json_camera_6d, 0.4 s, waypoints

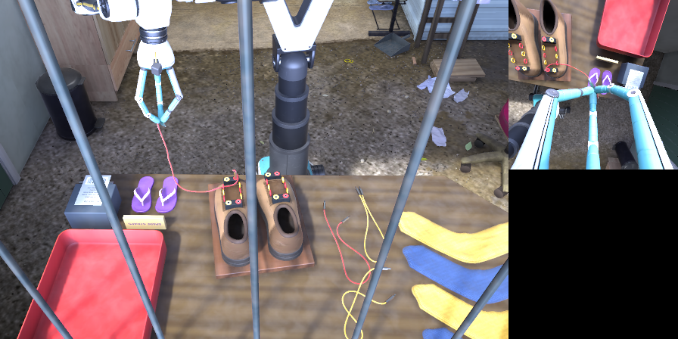R -233 -129 1125, -5 79 61, -95 -23 22, 1, tips 0 -5 198, 8 5 198, -5 2 198. Base. Camera 1835, -2 -69 -72
{"arm": {"position": [-0.233, -0.129, 1.125], "rotation": [-0.313, 0.565, -0.763, -0.949, -0.228, 0.220], "gripper": 0.001, "thumb": [0.000, -0.005, 0.198], "index": [0.008, 0.005, 0.198], "middle": [-0.005, 0.002, 0.198]}, "base": [0.000, 0.000, 0.000]}

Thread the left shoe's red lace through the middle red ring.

{"arm": {"position": [-0.176, -0.061, 1.194], "rotation": [0.081, 0.638, -0.765, -0.975, -0.109, -0.194], "gripper": 0.000, "thumb": [0.000, 0.000, 0.197], "index": [0.001, 0.001, 0.196], "middle": [0.002, -0.001, 0.195]}, "base": [0.000, 0.000, 0.000]}
